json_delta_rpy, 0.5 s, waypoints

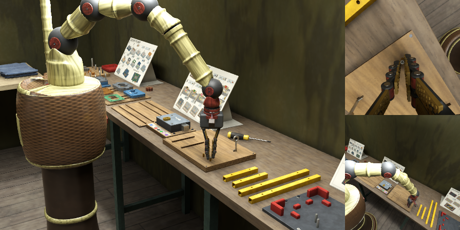R 575 -411 47, 0 1 -100, -96 30 1, 8. Base. Camera -19 -1983 801, 25 91 -33, 96 -27 -1

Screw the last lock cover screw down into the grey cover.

{"arm": {"position": {"x": -0.2, "y": 1.1, "z": 29.5}, "rotation": {"roll": -0.1, "pitch": -0.1, "yaw": 0.0}, "grip": 0.00}, "base": {"forward": 0.1, "left": -0.1, "turn_left": 0.0}}
